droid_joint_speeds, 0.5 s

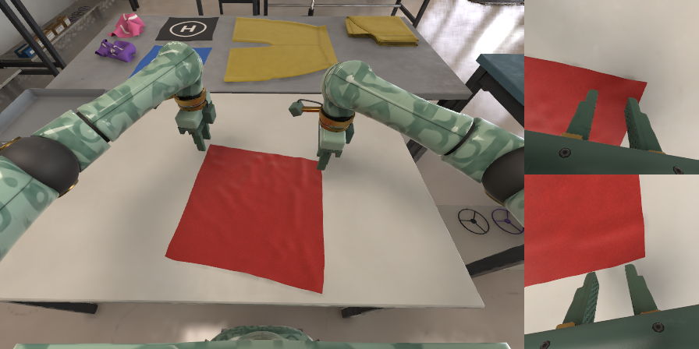R joints 74 29 -70 89 109 -119 14, 529 -152 71, 0 0 -100, 99 -16 -1, 33. L joints 74 20 -61 68 103 -121 -17, 593 157 72, -1 -1 -100, 99 -16 -1, 34. Torso joints 290. Base. Head 0 54. Camera 159 0 516, 59 0 -81, 0 -100 0

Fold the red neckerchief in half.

[-0.03, -0.09, 0.04, -0.24, -0.12, 0.08, -0.17, 0.70, 0.02, -0.16, 0.02, -0.32, -0.14, 0.12, -0.23, 0.69, 0.000, 0.000, 0.000, 0.000, 0.00, 0.00]
